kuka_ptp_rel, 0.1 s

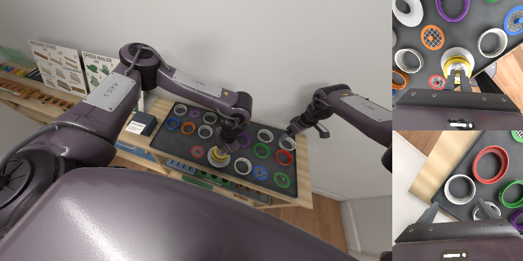R joints 86 27 -116 44 -67 17 66, 622 -319 61, 0 0 -100, -71 71 0, 95. L joints 91 12 -108 99 -73 -2 132, 404 -3 98, 0 0 -100, -71 -71 0, 12. Torso joints 770. Base. Camera 123 22 667, 50 19 -84, 35 -94 0

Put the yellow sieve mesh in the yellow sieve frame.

L: PTP_REL {A1 0.02, A2 0.14, A3 0.00, A4 0.09, A5 -0.01, A6 -0.01, A7 -0.05}
L: GRIP(8.3)
